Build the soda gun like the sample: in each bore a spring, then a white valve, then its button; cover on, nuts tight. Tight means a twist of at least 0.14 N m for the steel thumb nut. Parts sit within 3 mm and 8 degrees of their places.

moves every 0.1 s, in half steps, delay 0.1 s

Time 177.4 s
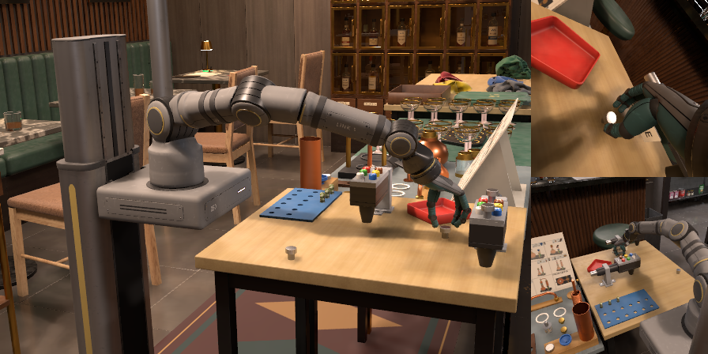C515 R593614584500600500599500513032t513517604i520561605m505562605e494548596

hold
hold
hold
Rt500505500i500494500m500495500
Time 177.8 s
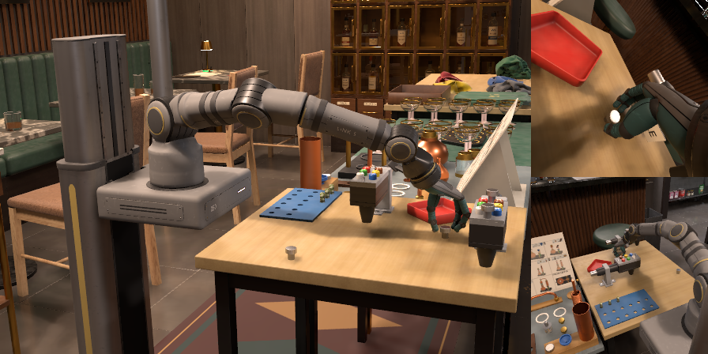C515 R593615584500600500599500513032t513517604i520561605m505562605e494549596

hold
Ri500494500m500495500
Rt500504500i500494500m500495500
Rt500504500i500494500m500495500
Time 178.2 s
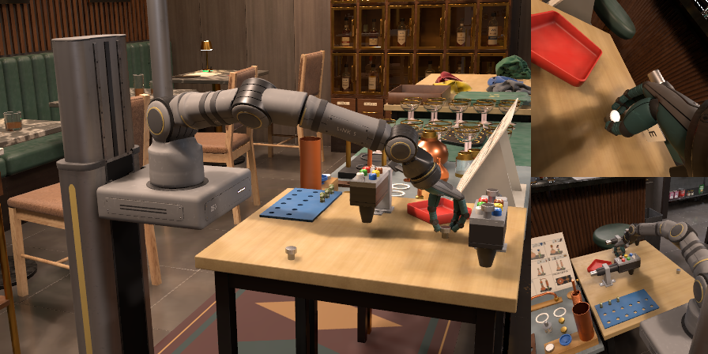C515 R593615584500600500599500513020t513522604i520554606m505556605e494549596

R498500499t500504500i500494500m500495500
Rt500499500i500499500m500495500
Rt500504499i500497499m500499499
Rt501509497i499496498m500498498
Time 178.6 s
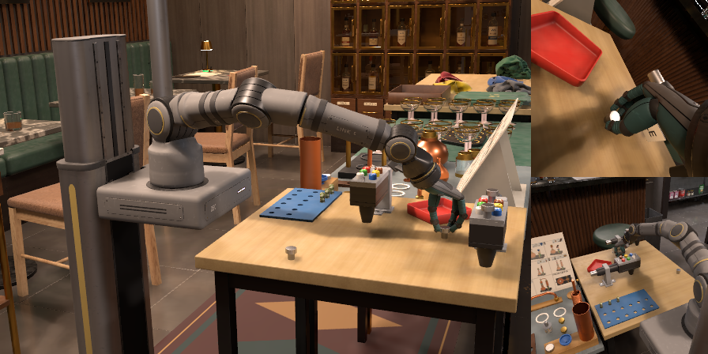C515 R593615584500600500599500513018t513522605i520551606m505552606e494548596

Rt501509498m500499499
Rt501506498i499497499
Rt500505499
hold
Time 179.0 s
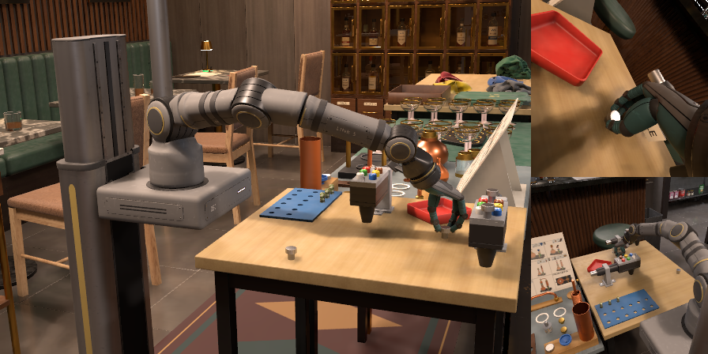C515 R593615584500600500599500513016t513523604i520552605m505553605e494549596

hold
R500480500500498500500
R495460501500494500500t501506499
R483428506500482500500
